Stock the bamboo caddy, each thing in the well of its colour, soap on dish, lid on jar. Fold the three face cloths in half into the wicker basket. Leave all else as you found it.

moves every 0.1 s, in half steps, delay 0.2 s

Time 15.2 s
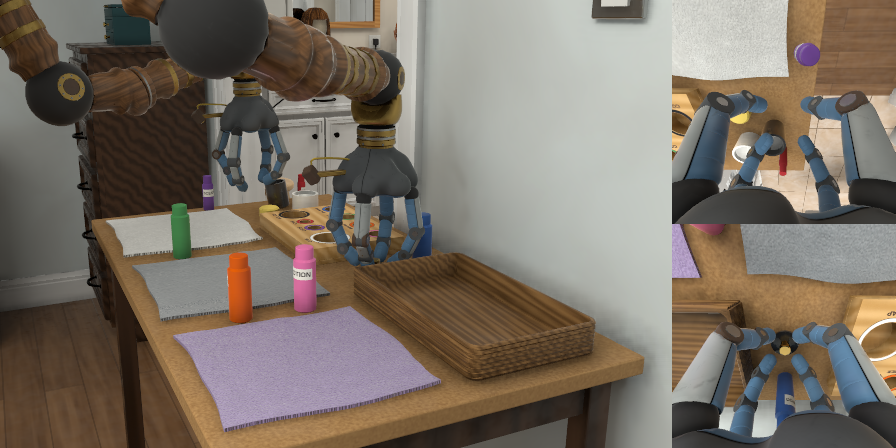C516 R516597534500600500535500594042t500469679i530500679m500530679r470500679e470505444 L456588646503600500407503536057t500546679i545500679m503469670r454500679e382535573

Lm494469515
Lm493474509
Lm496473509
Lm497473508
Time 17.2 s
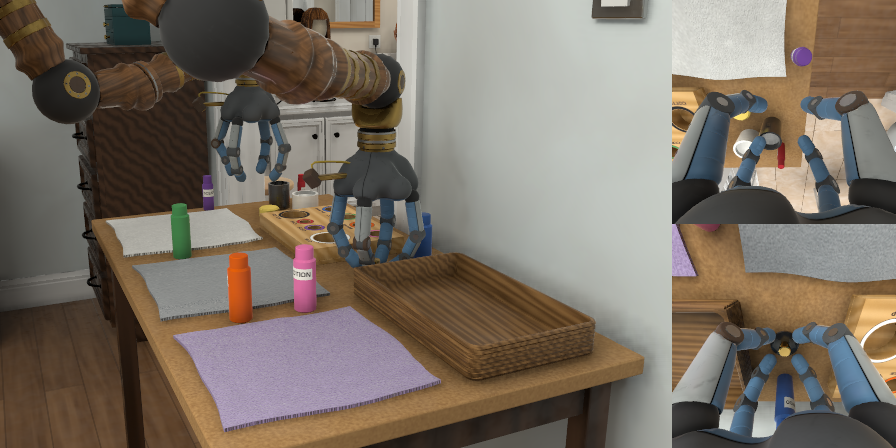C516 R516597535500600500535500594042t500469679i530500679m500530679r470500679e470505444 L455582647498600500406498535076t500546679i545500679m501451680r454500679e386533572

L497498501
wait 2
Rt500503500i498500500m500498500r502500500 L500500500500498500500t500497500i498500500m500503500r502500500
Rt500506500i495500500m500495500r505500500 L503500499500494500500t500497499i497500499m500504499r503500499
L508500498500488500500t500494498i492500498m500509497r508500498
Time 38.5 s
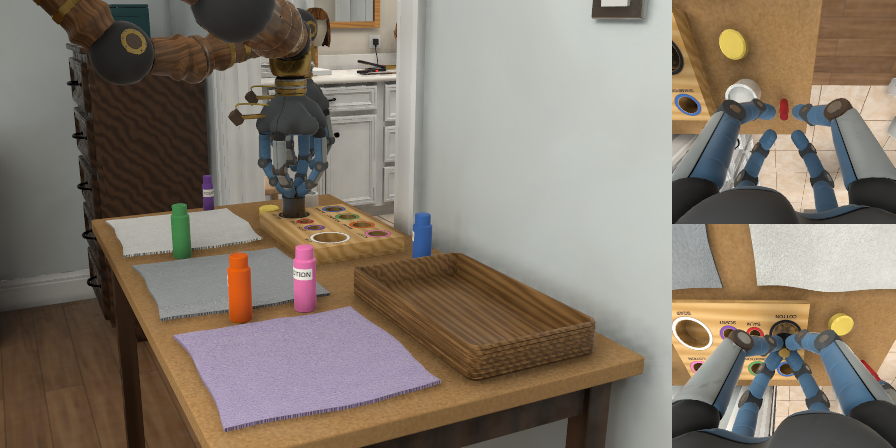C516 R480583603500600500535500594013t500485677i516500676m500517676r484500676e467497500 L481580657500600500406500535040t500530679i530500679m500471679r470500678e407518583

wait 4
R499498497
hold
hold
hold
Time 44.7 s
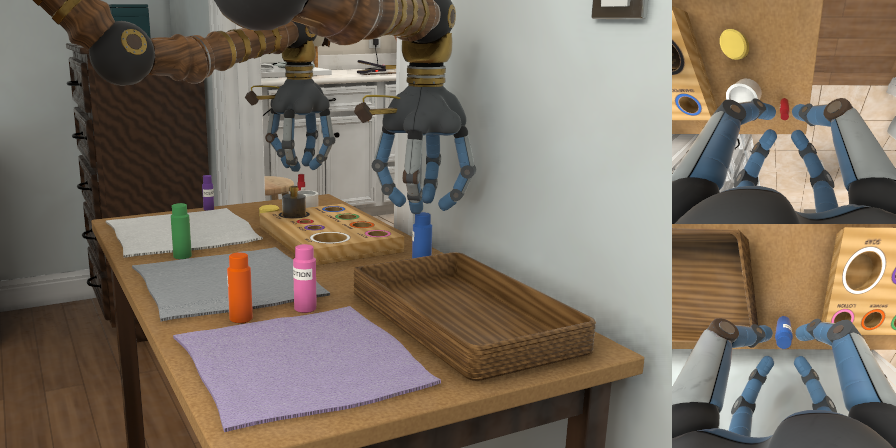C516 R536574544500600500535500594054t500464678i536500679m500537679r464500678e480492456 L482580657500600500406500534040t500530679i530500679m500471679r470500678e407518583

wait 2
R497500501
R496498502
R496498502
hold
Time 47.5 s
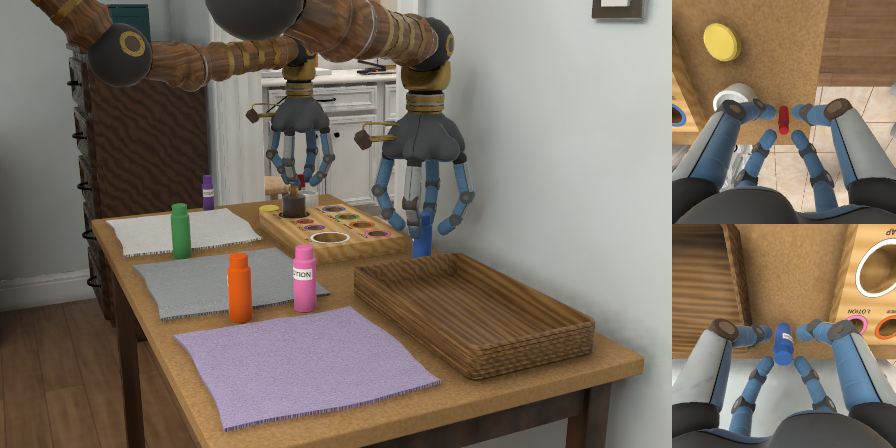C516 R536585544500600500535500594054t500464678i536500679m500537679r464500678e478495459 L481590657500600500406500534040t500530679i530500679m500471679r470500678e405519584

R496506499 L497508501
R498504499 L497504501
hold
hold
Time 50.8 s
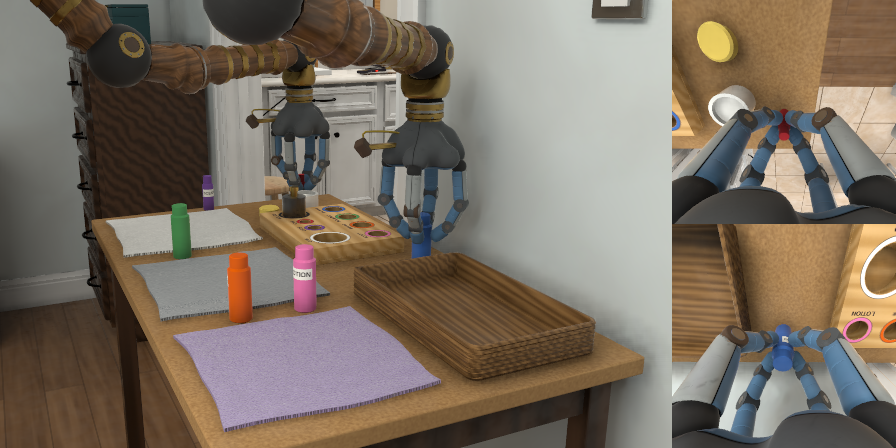C516 R536587544500600500535500594027t500476678i522500678m500522679r476500679e477496459 L481592657500600500406500535013t500516679i516500679m500484680r483500679e405519584

L497496501
L497494501
L497488501
L497480498
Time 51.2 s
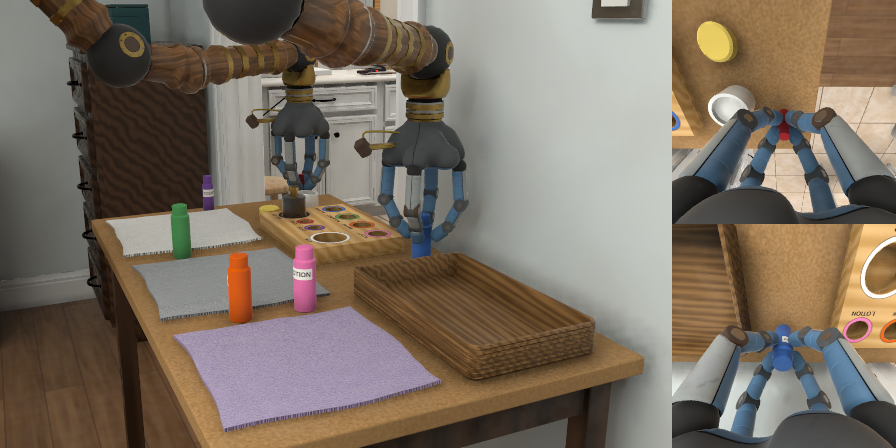C516 R536587544500600500535500594027t500476678i522500678m500522679r476500679e477496459 L481592657500600500406500535013t500516679i516500679m500484680r483500679e405519584

L497470498
L498464499i488501494m502513494
L499458502
L498452499
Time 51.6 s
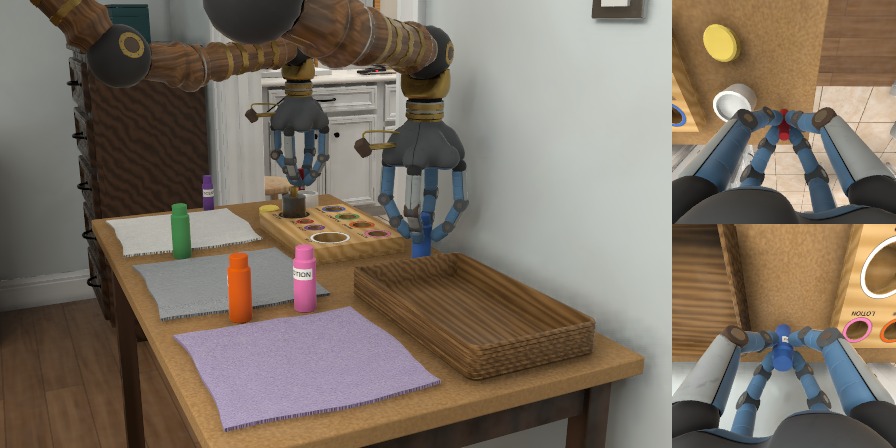C516 R536587544500600500535500594027t500476678i522500678m500522679r476500679e477496459 L481587657500600501406500535013t500516679i516500679m500484680r483500679e405519584

L497444498e520484499
L499442494i487501493m501513493r511499494
L500444481497500501500t500490495i486501492m501515492r512499493
Ri491500496m500488494 L500448467t500489494i484500491m501516491r514499492
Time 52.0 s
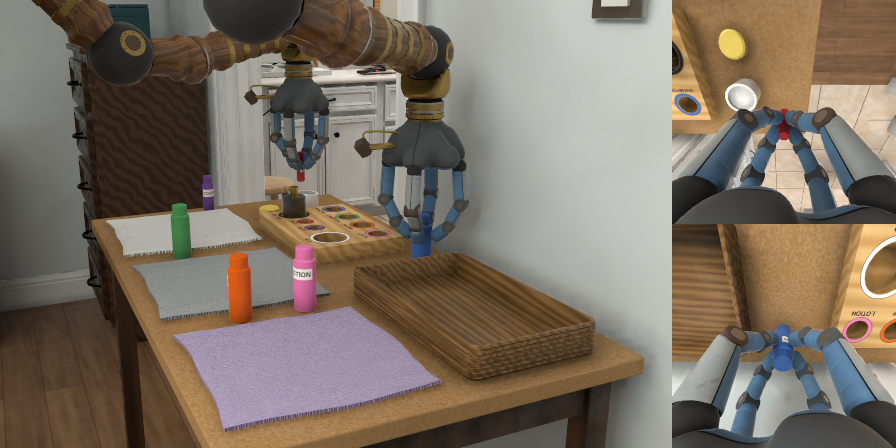C516 R536587544500600500535500594027t500476678i522500678m500522679r476500679e477496459 L481576657501600501406500534013t500516679i516500680m500484680r483500679e407518582

L501460455i484500490m501517490
L501476443
L503490437t500489494
L503496437
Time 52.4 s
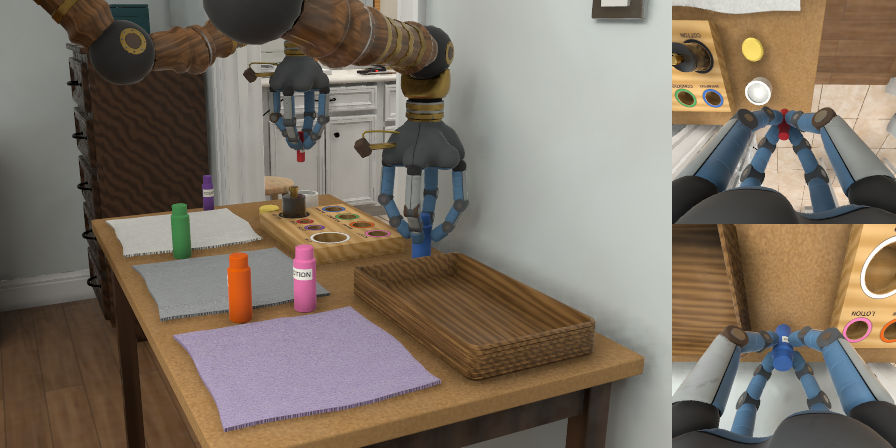C516 R536587544500600500535500594027t500476678i522500678m500522679r476500679e477496459 L482567649501600500406501534012t500516679i515500679m500484680r483500679e407519577

L501500436
L501498436t500492496i489500494m501512494r510500495e496506466
L501498436
L503500437
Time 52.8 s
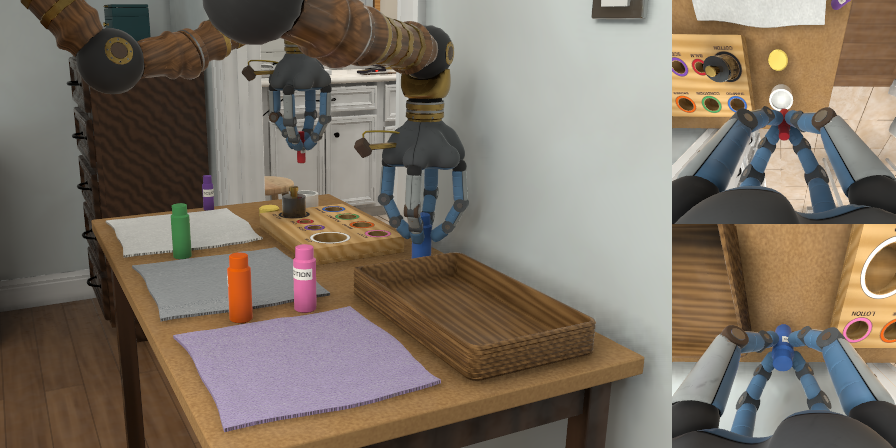C516 R536587544500600500535500594027t500476678i522500678m500522679r476500679e477496459 L483566635500600500406500534012t500516679i516500679m500484680r483500679e404522569

L502500439
L501498436
L501498436
L503500437
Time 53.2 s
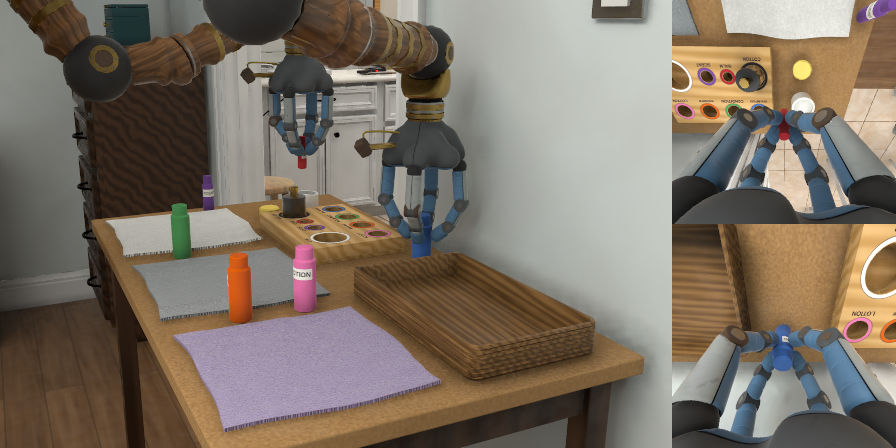C516 R536587544500600500535500594027t500476678i522500678m500522679r476500679e478496459 L484566621500600500406500534013t500516679i516500679m500484680r483500679e400524562

L503500437
Rt501508496i492501496r510500495 L500498438e495498471
L500502438
L502508439
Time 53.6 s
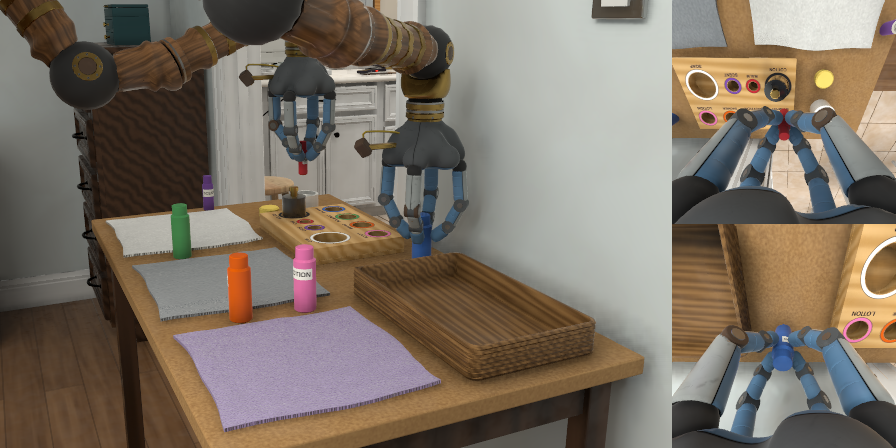C516 R536587544500600500535500594027t500476678i522500678m500522679r476500679e477496459 L485566607500600500406500534013t500516679i516500679m500484680r483500679e397526556

L502518446
L501528455
L499540473
L496544488
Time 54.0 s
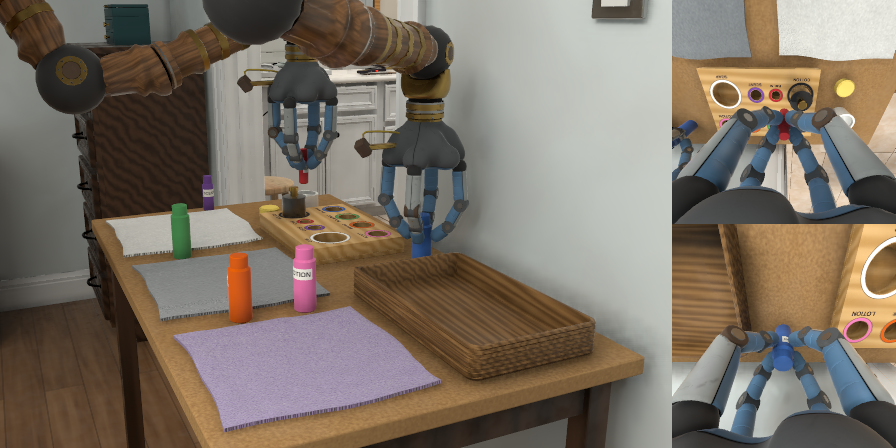C516 R536587544500600500535500594027t500476678i522500678m500522679r476500679e477496460 L486569594500600500406500534013t500516679i516500679m500484680r483500679e393528552

L497540498i488501494m502513493r511500494
L497534501t500490495i487501493m502515492r513500493
L497526501t500491496i488501494m502513493r511500494
L497520501r510500494
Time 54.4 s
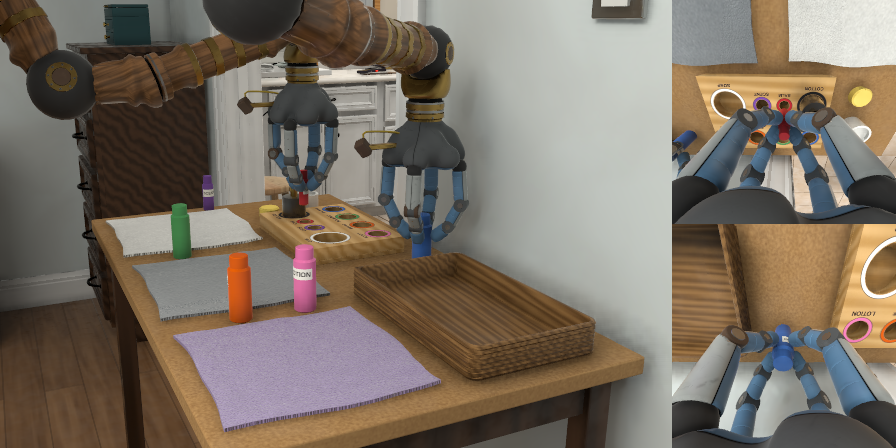C516 R536587544500600500535500594027t500476678i522500678m500522679r476500679e477496460 L486579591500600500406500534013t500516679i516500679m500484680r483500679e391529552

L497512501i488500494m501512493
Lt500491495
L497500501
hold
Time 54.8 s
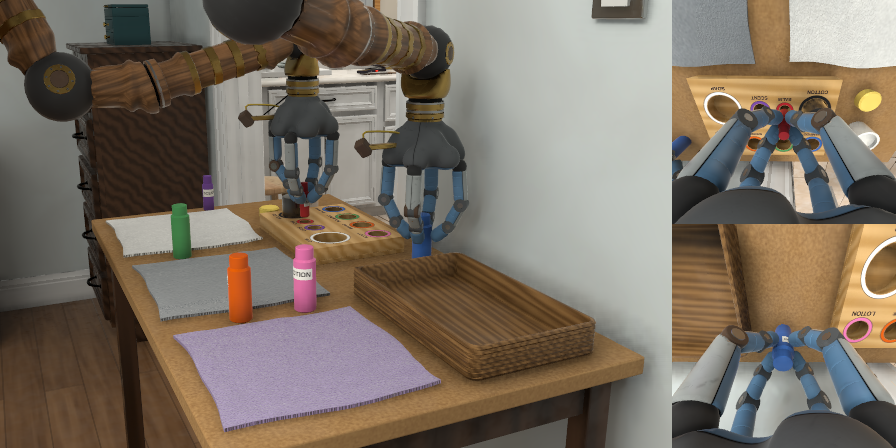C516 R536587544500600500535500594027t500476678i522500678m500522679r476500679e477496460 L486583591500600500406500534013t500516680i516500680m501484680r483500678e390530553

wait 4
L496500502
hold
L496498502
hold
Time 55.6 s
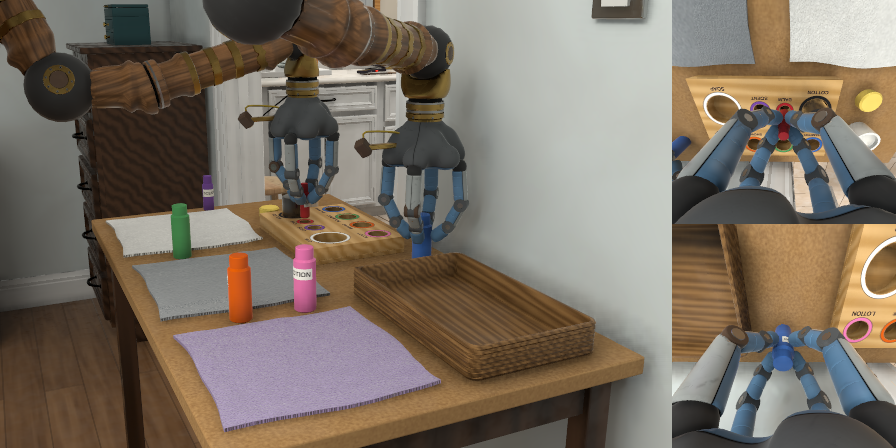C516 R536587544500600500535500594027t500476678i522500678m500522679r476500679e477496460 L486583591500600500406500534013t500516679i516500680m501484680r483500678e390530553

L497498501
Rt501508496m500487494r509499496
L497500501
hold
L496504502
L496506502
L497508501
L497508501
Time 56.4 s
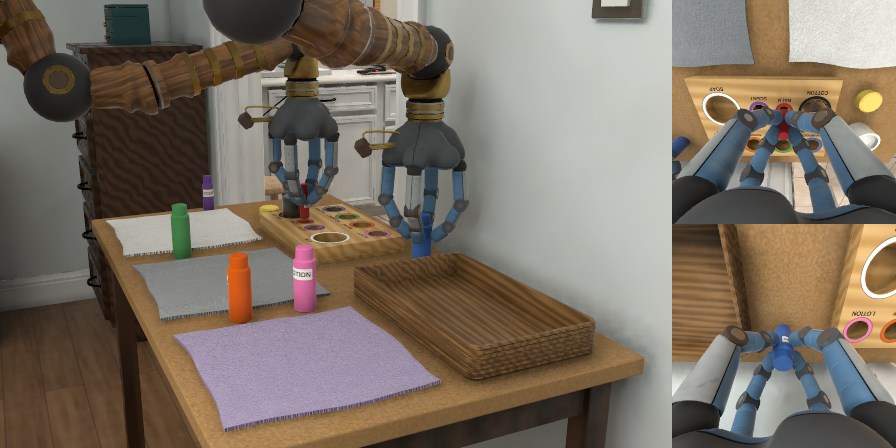C516 R536587544500600500535500594027t500476678i522500678m500522679r476499679e477496460 L486584591500600500406500534013t500516679i516500680m501484680r483500678e389530553

L497508501
L499508502
L499508502
L497508501
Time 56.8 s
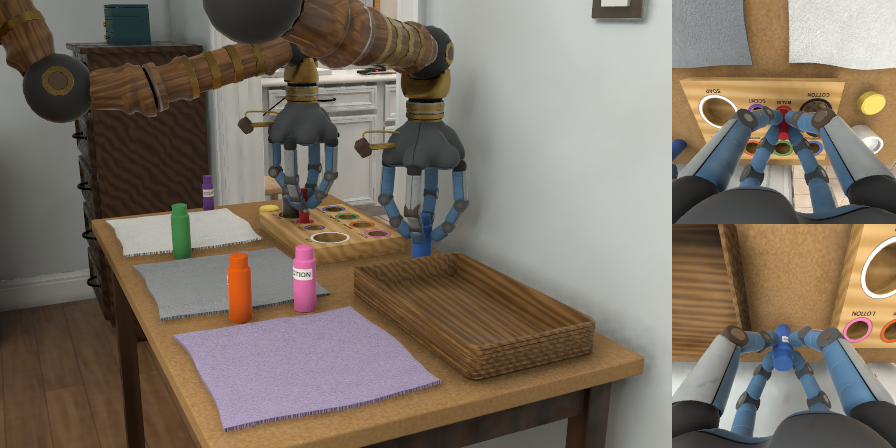C516 R536587544500600500535500594027t500476678i522500678m500522679r476499679e477496460 L486586591500600500406500534013t500516679i516500680m501484680r483500678e389530553

L496510499
L497510501
L497508501i488500493m500513493r509500495e509494497
L497508501e508494496
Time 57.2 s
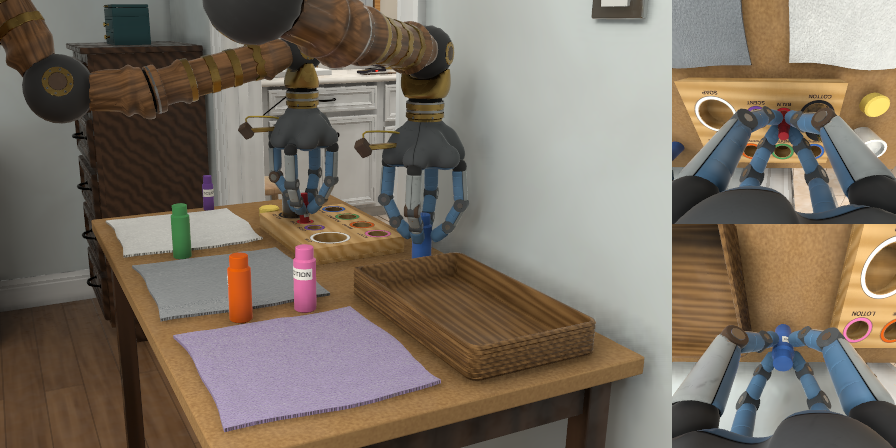C516 R536587544500600500535500594027t500476678i522500678m500522679r476499679e477496460 L486588591500600500406500534013t500516679i516500680m501484680r483500678e389531554

L497508501e507496500
L497508501
L497506501
L497498501t501491495i487500493m501514492r511500494
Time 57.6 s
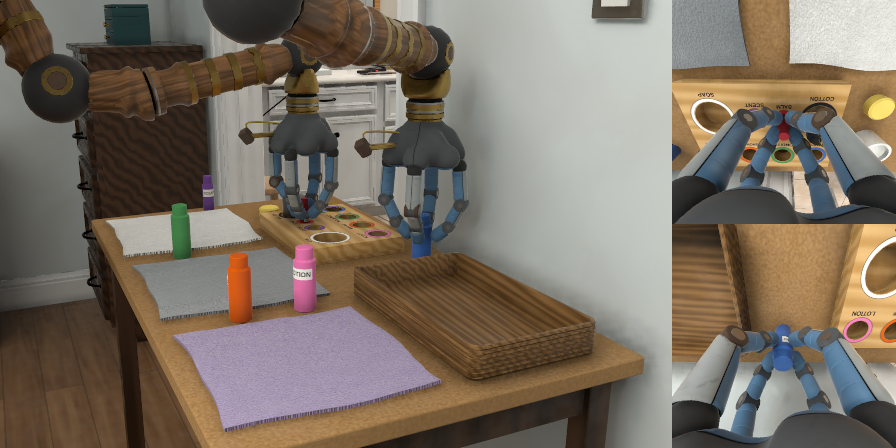C516 R536587544500600500535500594027t500476678i522500678m500522679r476499679e477496460 L486591591500600499406500534013t500516679i516500679m500484680r483500678e389530553

Lt501490495i486500493m501515492r512500494
hold
hold
hold
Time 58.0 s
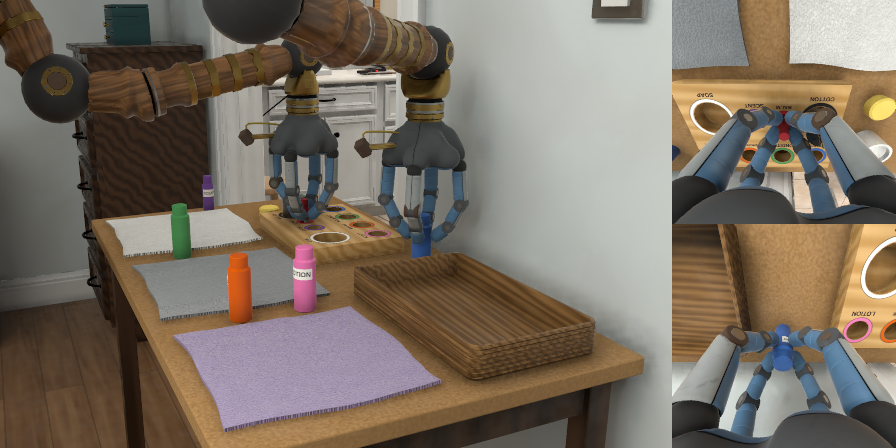C516 R536587544500600500535500594027t500476678i522500678m500522679r476499679e477496460 L486590591500600500406500534012t500516679i515500679m500484680r483500679e389530553

hold
Lt500492496i489500494m501512494r510500495
Lt500497498i496500498m500505498r504500498
Lt500501500i501500500m500499500r499500500
Lt500501500i501500500m500499500r499500500
Rt501508496i492500496m500487493r509501496 Lt500502500i502500500m500498500r498500500
Lt500502500i502500500m500498500r498500500
Lt500505499i506500499m500495499r495500499
Lt500506499i507500499m500494499r494500500
Li505500499m500496499r496500500
hold
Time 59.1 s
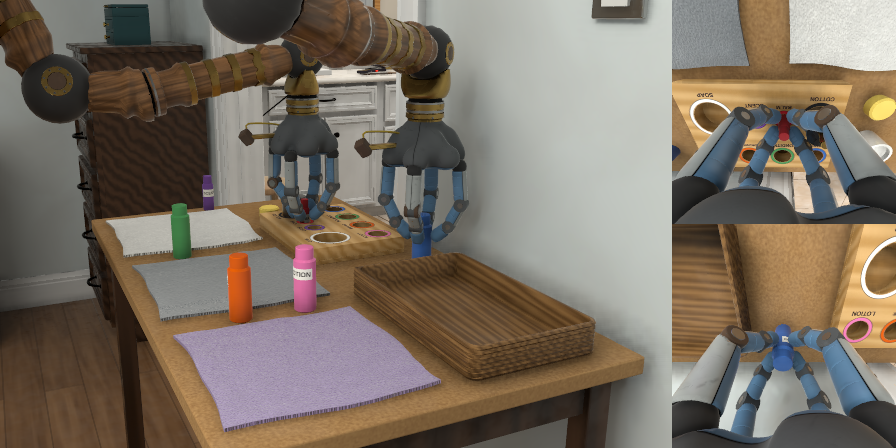C516 R536587544500600500535500594027t500476678i522500678m500522679r476500679e477496460 L486591591500600500406500534024t500522679i521500679m500478679r478500678e389531553

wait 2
L497496501
L497494501
L497488501
L497480501
